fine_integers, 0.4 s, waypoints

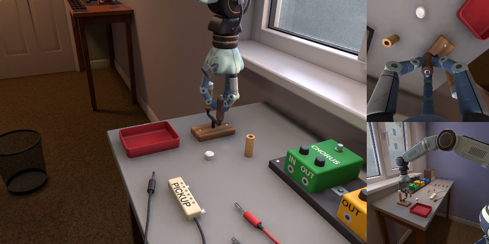R 646 -44 107, -1 0 -100, 0 100 0, 14, tips 0 -17 146, 13 8 146, -11 7 146. Camera 221 -612 436, 43 77 -48, 87 -49 0
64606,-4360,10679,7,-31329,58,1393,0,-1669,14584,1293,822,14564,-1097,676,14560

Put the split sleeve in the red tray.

64547,-4394,13610,5,-31337,56,0,0,227,13568,-810,-777,13062,1195,-676,12915
